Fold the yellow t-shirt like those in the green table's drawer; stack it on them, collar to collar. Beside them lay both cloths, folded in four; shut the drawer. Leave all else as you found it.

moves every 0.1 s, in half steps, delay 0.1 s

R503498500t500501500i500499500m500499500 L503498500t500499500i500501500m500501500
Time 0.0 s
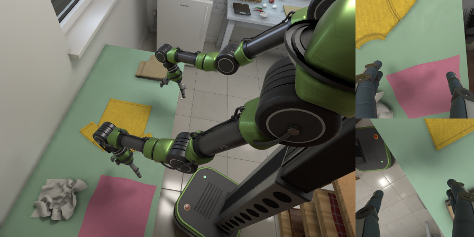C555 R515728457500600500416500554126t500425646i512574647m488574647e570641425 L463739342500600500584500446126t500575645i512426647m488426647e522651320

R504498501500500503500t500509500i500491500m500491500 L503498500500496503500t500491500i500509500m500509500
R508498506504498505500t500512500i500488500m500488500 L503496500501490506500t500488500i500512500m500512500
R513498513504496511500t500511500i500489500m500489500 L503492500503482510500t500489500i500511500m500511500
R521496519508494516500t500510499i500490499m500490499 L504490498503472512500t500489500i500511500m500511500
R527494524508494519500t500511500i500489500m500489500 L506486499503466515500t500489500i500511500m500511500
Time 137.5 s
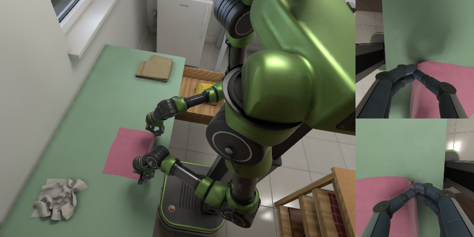C555 R492749398507600499599493486000t500494643i512507644m488507645e584677425 L483749338507600499401507514000t500506642i512494645m488493645e566677289

R453468509499500489500 L450468509499500489500i500505498
R450472509499500489500 L448472508499500489500
R447476510497500488500 L445476509499500489500
R444478510498500486500 L444478510497500488500
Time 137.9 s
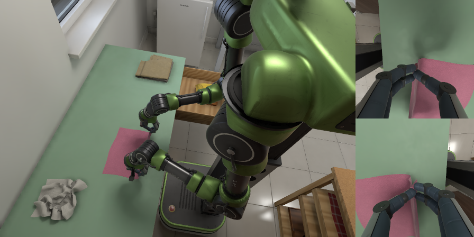C555 R485744399513599498598487486000t500494643i512507644m488507645e576679420 L475744339513599498402513514000t500506642i512494645m488494645e559680296

R444482510498500486500 L441482511498498486500
R441486511500502487500 L439484511498498486500
R441490511500502487500 L439488511498498486500
R441492511500500487500 L440492512497500488500
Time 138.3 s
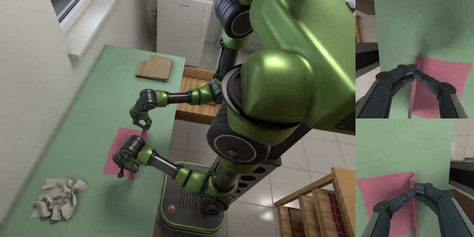C555 R476742400520598497597479486000t500494642i512507644m488507645e564681416 L466742341520598498403520513000t500506642i512494645m488494645e548681303

R443496512497500488500 L441498511497500488500
R444500510497500488500 L441502511497500488500
R447506510497500488500 L444506510500500487500
R447510510499500489500 L444508510500500487500
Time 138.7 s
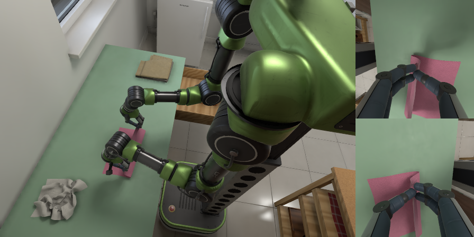C555 R466741402528596496595472486000t500494642i512507644m488507645e552681414 L456741342527596496405528513000t500506642i512494645m488494645e535681308

R450514509499500489500 L450512509499500489500
R453518509499502489500 L451516508497498490500
R457522507499502489500 L457522507499498492500
R461524505499500492500 L460524507499500492500
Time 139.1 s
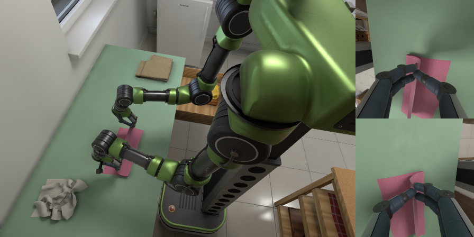C555 R458744404534594494593465486000t500494642i512507644m488507645e540680413 L448744344534594495407534512000t500506642i512494645m488494645e524680312

R465526506500500493500 L465528506499500492500
R471530505499500494500 L470528507
R476532505499500494500 L474532505499500494500
R480534503 L479534504
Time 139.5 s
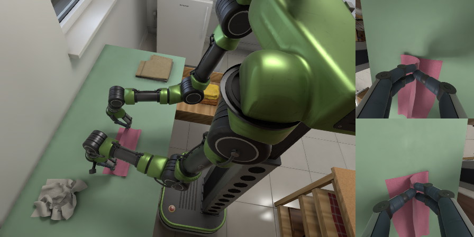C555 R452748404538592494591461486000t500494642i512507644m488507645e532678413 L442748345538592495409539512000t500506642i512494645m488494645e516677315

R488536503500500497500 L486536502500500497500
R492536501 L492536501
R496526502 L497526500
hold
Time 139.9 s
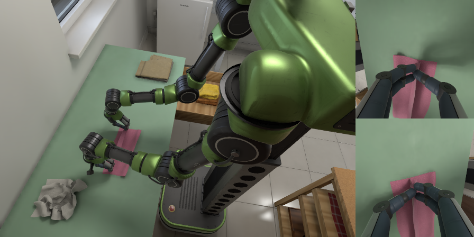C555 R450754405540591494590459486000t500494642i512507644m488507645e528677412 L440754346540592495409540512000t500506642i512494645m488494645e512676317

L500504500
R503500500
hold
hold
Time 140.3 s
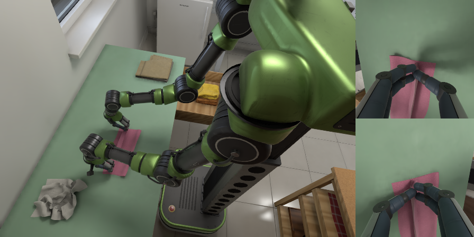C555 R450755405540591494590459486000t500494642i512507644m488507645e527677412 L439755346540592495409540512000t500506642i512494645m488494645e512676317

hold
hold
L504498498
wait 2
L503498500
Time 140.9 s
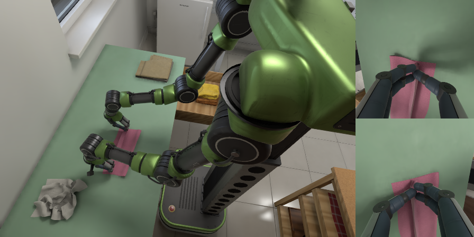C555 R450755405540591494590460486000t500494642i512507644m488507645e528677412 L440755345540592495409540512000t500506642i512494645m488494645e512676317

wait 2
R506496499 L506496499
R510494497 L512492497
R516490495 L519488495
R522488494 L525486494
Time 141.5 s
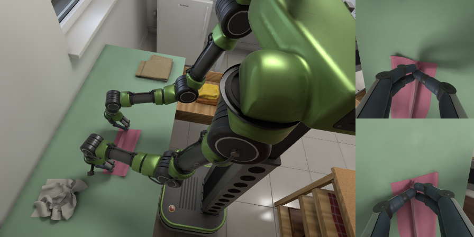C555 R451755405540591494590460486000t500494642i512507644m488507645e529677412 L441754345540592495409540512000t500506642i512494645m488494645e514677316

R525488494 L529488492
R524492495500500497500 L529490492500500497500
R522500497499500494500 L528498494499500494500
R518504496499500492500 L524504495499500492500
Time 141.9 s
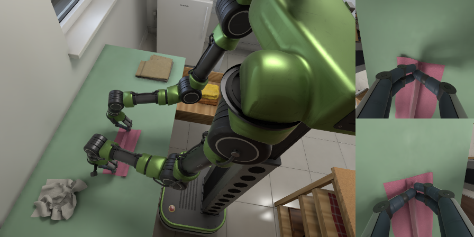C555 R454753404541591494590459486000t500494642i512507644m488507645e532678412 L445753344540591495409541512000t500506642i512494645m488494645e518678315

R517510498497500490500 L522510497500500490500
R512510497499500492500 L520512497499500492500
R511510499498500493500 L515512497499500492500
R508508499 L511510499
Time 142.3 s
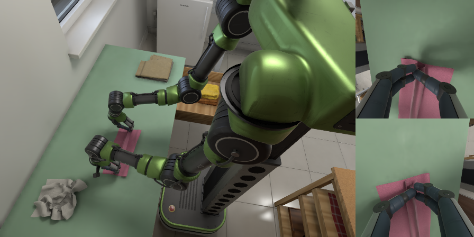C555 R456755403545589493588454486000t500494642i512507644m488507645e531678412 L448755344545589494412545511000t500506642i512494645m488494645e518678315

R507504500500500497500
R504502501
L503500500
hold
hold
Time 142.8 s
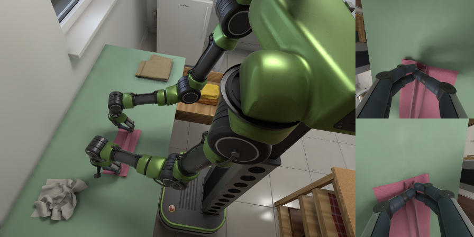C555 R457756403546588493587453486000t500494642i512507644m488507645e531678412 L449756343546588494412547511000t500506642i512494645m488494645e517678315

R504492498500500503500 L504492498500500503500
R507484498501500506500 L507484498501500506500
R511474499501500511500 L511472499501500511500
R516466499503500515500 L516464499502500514500
R520462497502500517500 L520458497502500517500
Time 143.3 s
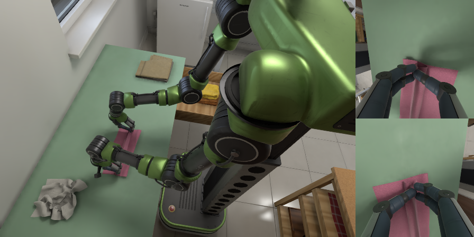C555 R458754403543590493589456486000t500494642i512507644m488507645e535679413 L449753343543590494411543512000t500506642i512494645m488494645e522679313

R522458497504500518500 L520456497503500520500
R522460497503500520500 L522456497503500520500
R525460497504500518500 L522458497503500520500
R528460496502500517500 L528458496502500517500
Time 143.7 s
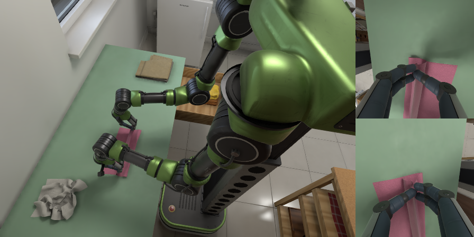C555 R461747403533594495593466485000t500494642i512507644m488507645e545681413 L452747343533594496407534512000t500506642i512494645m488494645e531681310

R531460496502500517500 L532458494502500517500
R536460495502500517500 L535458494501500516500
R539462495502500517500 L539460495502500517500
R542464494503500515500 L542464494503500515500
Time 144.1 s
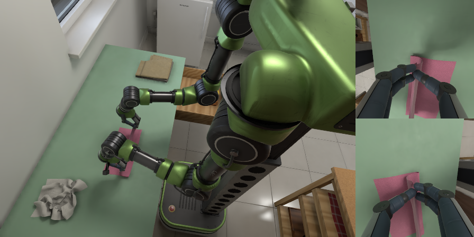C555 R465741402524597496596475485000t500494642i512507644m488507645e556682415 L457740342524597497404524512000t500506642i512494645m488494645e540682306

R542470494502500514500 L543470493502500514500
R546478493502500514500 L546478493502500514500
R546488493501500511500 L546488493
R536500495500500503500 L535502494500500503500
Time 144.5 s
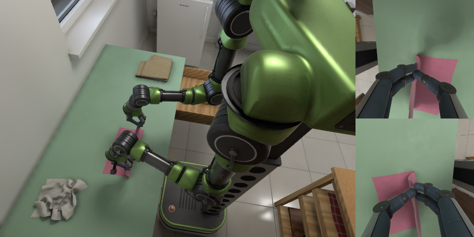C555 R472737401516599497597483485000t500494642i512507644m488507645e566681417 L463736341516599498402516513000t500506642i512494645m488494645e550681301

R520512497499500494500 L520512497499500494500
R503520500499500489500 L503522500499500489500
R493526502498500486500 L494528501498500486500
R490524503497500488500 L492528501498500486500
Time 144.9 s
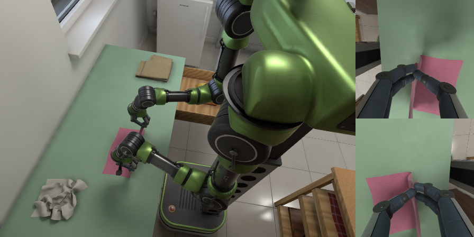C555 R475739401518598497597481485000t500494642i512507644m488507645e566681416 L466738341518598498403518513000t500506642i512494645m488494645e550681302

R492520501497500490500 L492522501
L497514500499500494500
hold
hold
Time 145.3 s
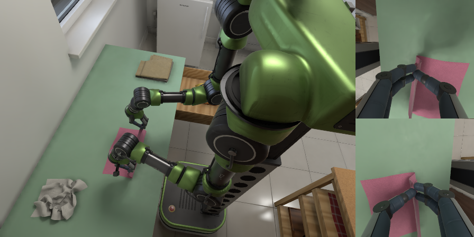C555 R473742401524597496596476485000t500494642i512507644m488507645e562681416 L465741341524597497404524512000t500506642i512494645m488494645e547681303

hold
hold
R496504502500500497500 L494502501500500497500
R489506501499500494500 L489506501499500494500
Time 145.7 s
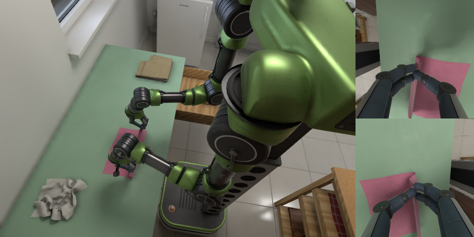C555 R474742401524597496596476485000t500494642i512507644m488507645e562681416 L465741341524597497404524512000t500506642i512494645m488494645e546681303

R479512504499500489500 L478512503500500490500
R471516505498500486500 L471518505498500486500
R466520504498500483500 L464522505498500483500
R465522506498500483500 L464526505498500483500
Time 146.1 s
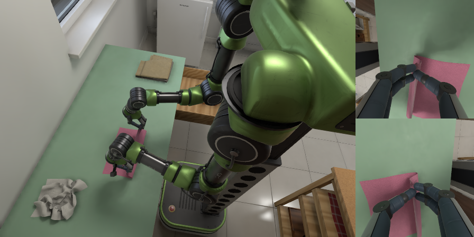C555 R470744402529595495594470485000t500494642i512507644m488507645e554682414 L462744342530595496405530512000t500506642i512494645m488494645e539682307

R466526504498500483500 L465528503497500485500
R468528506498500486500 L468528506498500486500
R469530504498500486500 L468530506498500486500
R471532505497500488500 L469532504500500487500
